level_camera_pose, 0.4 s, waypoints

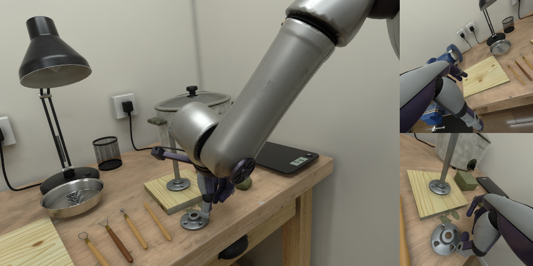R -4 333 502, -10 99 2, 38 2 93, 17, tips 17 24 115, 26 79 114, 5 37 99, -11 31 88. L -274 87 179, 0 100 0, 80 0 -60, 106, tips 17 12 136, 28 -115 137, 6 -116 138, -18 -116 134. Camera 1229, -3 30 95, 99 10 0
R499583376490599502538502593017t500500500i500500500m500500500r500500500 L432522295500600500580500440106t500500500i500500500m500500500r500500500

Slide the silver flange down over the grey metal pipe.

R498586375489599502538502593017
